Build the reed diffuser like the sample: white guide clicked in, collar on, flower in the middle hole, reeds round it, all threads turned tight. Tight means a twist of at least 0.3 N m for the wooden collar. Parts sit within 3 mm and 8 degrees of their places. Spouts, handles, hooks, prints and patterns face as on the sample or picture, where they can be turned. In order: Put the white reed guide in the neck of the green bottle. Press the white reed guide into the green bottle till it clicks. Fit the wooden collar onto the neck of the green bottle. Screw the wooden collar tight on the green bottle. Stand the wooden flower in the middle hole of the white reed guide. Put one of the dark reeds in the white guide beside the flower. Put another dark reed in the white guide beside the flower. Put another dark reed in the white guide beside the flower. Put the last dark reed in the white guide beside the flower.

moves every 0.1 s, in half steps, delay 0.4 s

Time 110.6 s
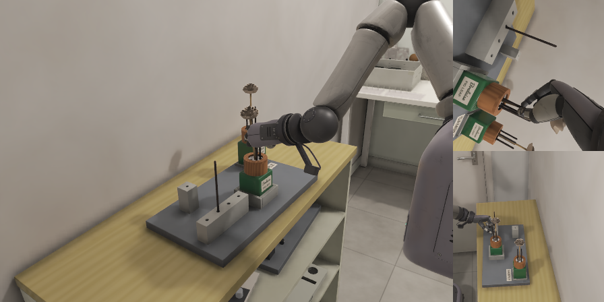C526 R513594451493553584400494496000t513531605i514546605m505537560r492534554e587519443

hold
hold
Rt500501500i500499500
Rt500499500i500499500
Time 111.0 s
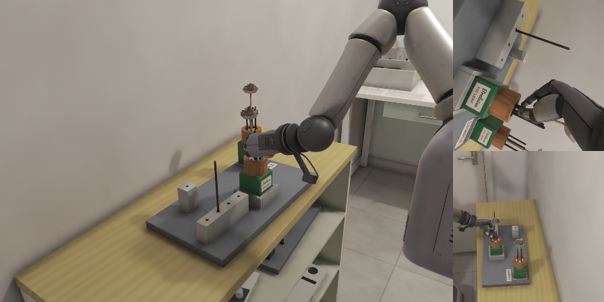C526 R513600451494555583400495496000t513531605i514546605m505537560r492534554e584523445

Rt500498500i500501500
Rt500497500i500503500
Rt500496500i499505500
Rt500497500
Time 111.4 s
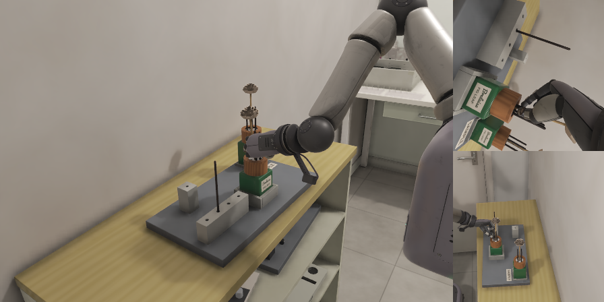C526 R513600451494555583400495496000t513531605i514546605m505537560r492534554e584523445

Rt500499500m500500501r500500501
Rm500500502
Rr500500501
Rr500500501
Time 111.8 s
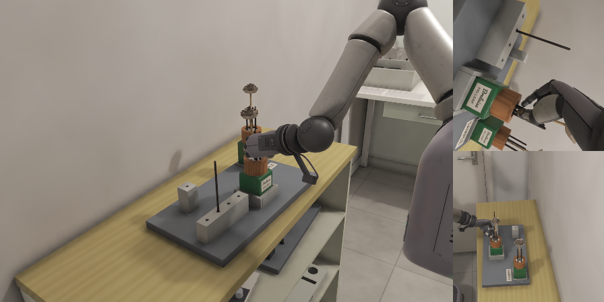C526 R513600451494555583400495496001t512528605i514549606m505537560r492534554e584523445

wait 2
R500492485
R496484472
R484474457498508499500
R468470448498518499500
R450464440499532497500
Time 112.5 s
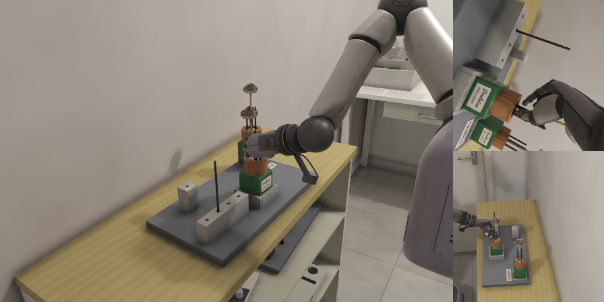C526 R513600451494555583400495496004t512527605i513551606m505537562r492534555e584523445

R434462431499542497500e403494429
R422460423497548497500
R418460420496550499500
R418460420494550498500
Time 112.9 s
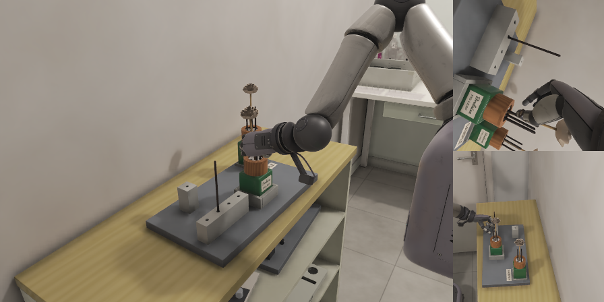C526 R510596445499556583400495501004t512527605i513551606m505537562r492534555e581520442

R420464422496550499500
R428476429495550496500
R438496438496550499500
R456528459496548499500
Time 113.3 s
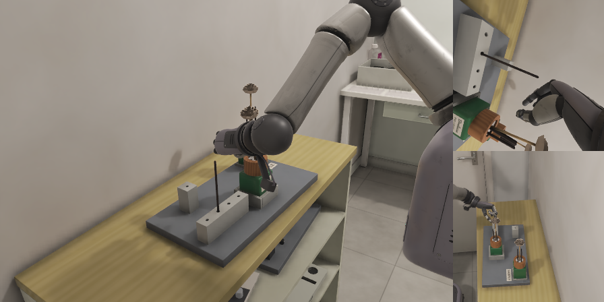C526 R499590434521557580404497527004t512527605i513551606m505537562r492534555e565520430

R474556477496544499500
R491568495498534499500
R503566505498524499500
R510556509500512500500
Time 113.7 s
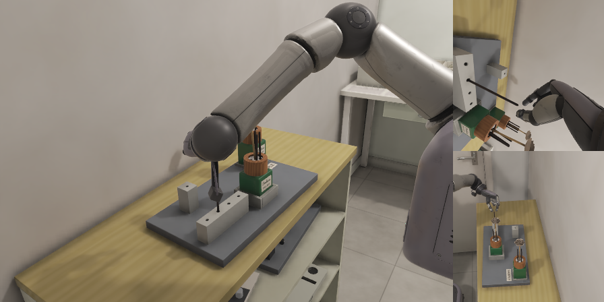C526 R487588422545558568417499556004t512527605i513551606m505537562r492534555e547529413

R512546510
R510530507
hold
hold
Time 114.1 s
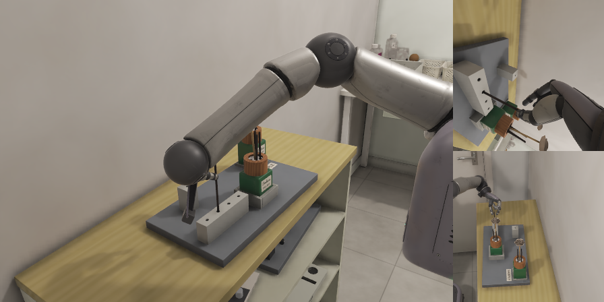C526 R486597422555559559427501568004t512527605i513551606m505537562r492534555e542537410

hold
hold
hold
hold
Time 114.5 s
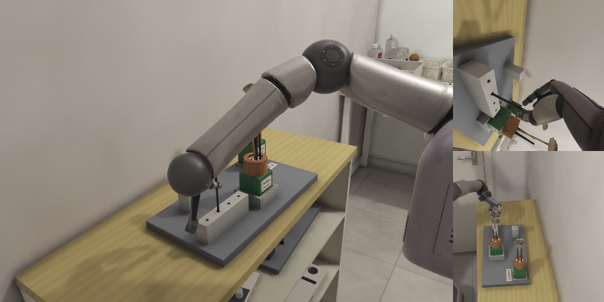C526 R488602423556559559427501569004t512527605i513551606m505537562r492534555e541540411

R502498501
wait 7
R506500502
R509500505
R511500506
hold
hold
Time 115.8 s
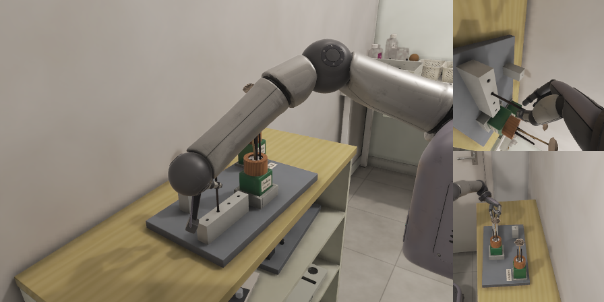C526 R488602423556559559427500569004t512527605i513551606m505537562r492534555e541540411

hold
R500498500
hold
Rt500507500i501494500
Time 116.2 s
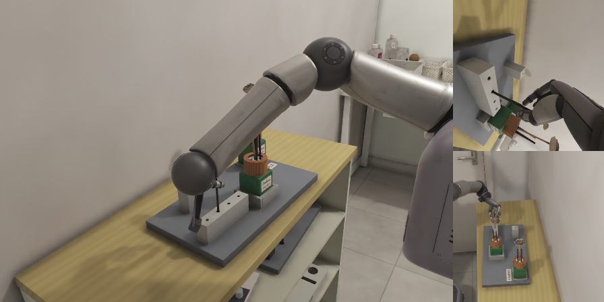C526 R489602424556559559427500569004t512527605i513551606m505537562r492534555e541539412

hold
Rt500507500i501493500
Rt500503499
Rt500503499i500496499
Rt500504499m500500499r500500499
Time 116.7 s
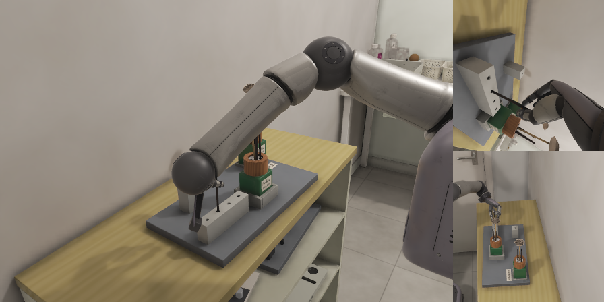C526 R489602424556559559427500569000t512530605i513549606m505537562r492534555e541539412

hold
hold
Rt500502500i500499500
Rt500499500i500499500m500500501r500500501
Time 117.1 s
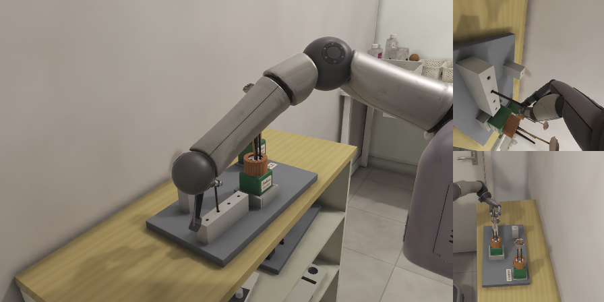C526 R489602424556559559427500569000t512534605i514545606m505537562r492534555e541539412

Rt500498500i500501500
Rt500496500i500502500
Rt500496500i499504500
Rt500494499i499508499
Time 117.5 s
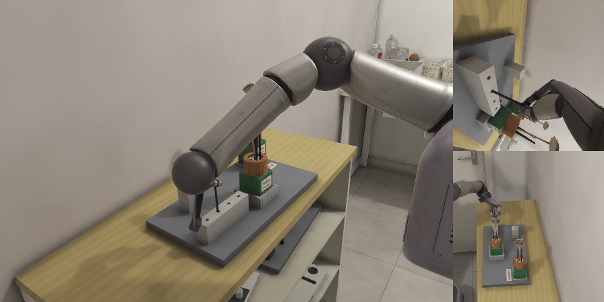C526 R489602424556559559427500569000t512534605i514546606m505537561r492534555e541539412

hold
Rt501498499i500505499
hold
hold
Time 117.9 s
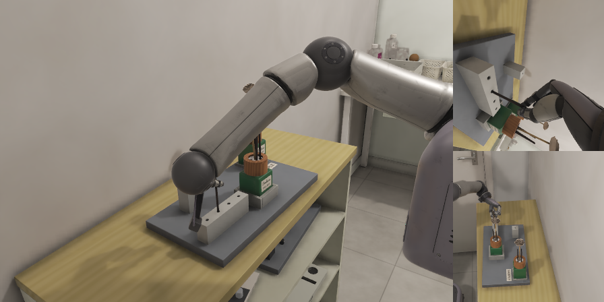C526 R489602424556559559427500569000t512529605i513547606m505537562r492534555e541539412

R499500496
R496500492
R493500489
R491498489
R492498491
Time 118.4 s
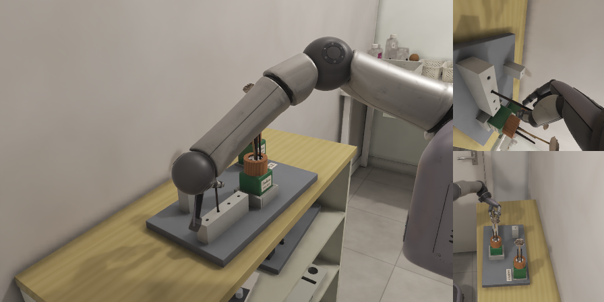C526 R489602424556559559427500569004t513527604i513551605m505537562r492534555e541539412

hold
hold
hold
hold
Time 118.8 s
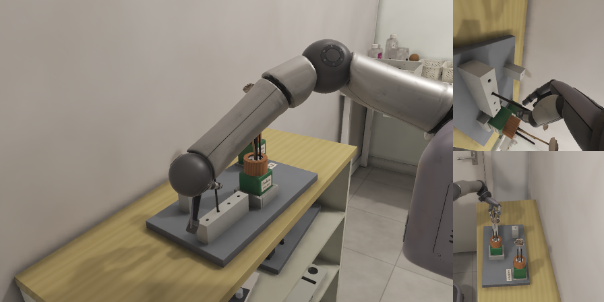C526 R488602423556559559427501569004t513527604i513551605m505537562r492534555e541540411

hold
hold
R504498501
R507498504
R507498504
R505498504
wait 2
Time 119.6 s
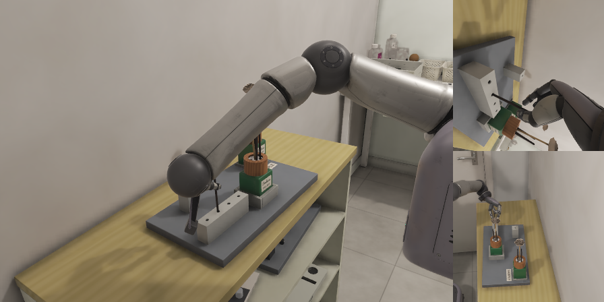C526 R488602423556559559427501569004t513527604i513551605m505537562r492534555e541540410

hold
Rt500504500i500495500
hold
Rt500504500i500495500
Rt500504500i501495500
Rt500504500i501495499
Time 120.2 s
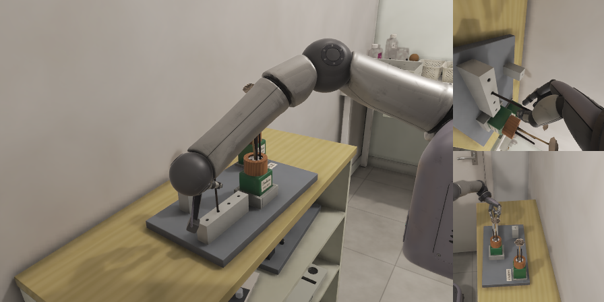C526 R488602423556559559427500569004t513527604i513551605m505537562r492534555e541540411

Rt500500499i501497499
Rt500500499i500499499r500500499
Rm500500499
Rt500501500
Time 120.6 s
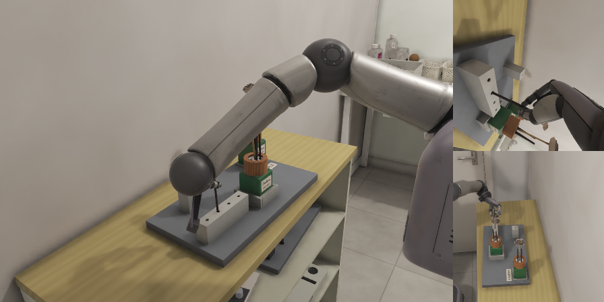C526 R488602423556559559427500569000t513531604i513547606m505537562r492534555e541540411

hold
hold
Rt500503500i500498500m500500499r500500499
Rt500503499
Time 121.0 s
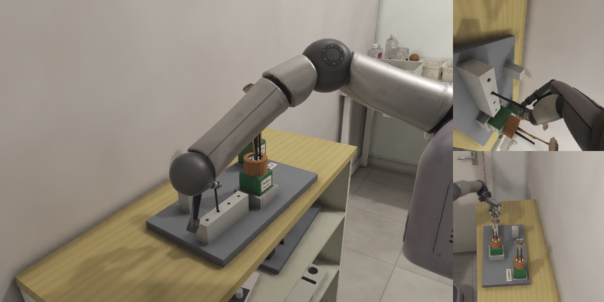C526 R488602423556559559427500569000t513531604i514546605m505537562r492534555e541540411

Rm500500498
Rt501503499i501496499r500501499
hold
hold
